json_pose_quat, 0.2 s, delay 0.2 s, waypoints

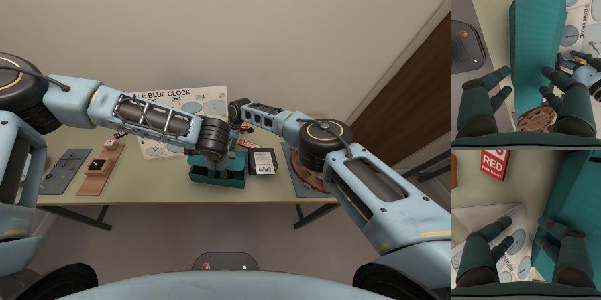R 612 -8 900, 10 21 -97, -99 -1 -11, 39, tips 19 -29 131, 19 26 131, -19 25 130, -19 -29 131. L 418 18 1016, 33 -3 -94, 94 -9 33, 48, tips 19 32 131, 19 -32 131, -19 -33 131, -19 32 131. Base. Head 0 52. Camera 131 -2 1462, 61 0 -79, 0 -100 0
{"right": {"position": [0.612, -0.008, 0.900], "rotation": [0.111, -0.709, 0.696, 0.037], "gripper": 0.039, "thumb": [0.019, -0.029, 0.131], "index": [0.019, 0.026, 0.131], "middle": [-0.019, 0.025, 0.130], "ring": [-0.019, -0.029, 0.131]}, "left": {"position": [0.418, 0.018, 1.016], "rotation": [0.123, 0.729, 0.664, 0.115], "gripper": 0.048, "thumb": [0.019, 0.032, 0.131], "index": [0.019, -0.032, 0.131], "middle": [-0.019, -0.033, 0.131], "ring": [-0.019, 0.032, 0.131]}, "base": [0.000, 0.000, 0.000], "head": [0.000, 0.908]}

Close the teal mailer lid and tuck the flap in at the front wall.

{"right": {"position": [0.608, -0.005, 0.894], "rotation": [0.116, -0.707, 0.697, 0.032], "gripper": 0.055, "thumb": [0.019, -0.030, 0.131], "index": [0.019, 0.043, 0.132], "middle": [-0.019, 0.045, 0.131], "ring": [-0.019, -0.030, 0.131]}, "left": {"position": [0.428, 0.012, 1.051], "rotation": [0.117, 0.745, 0.649, 0.102], "gripper": 0.047, "thumb": [0.018, 0.032, 0.131], "middle": [-0.019, -0.032, 0.130]}, "base": [0.000, -0.001, 0.000], "head": [0.000, 0.905]}
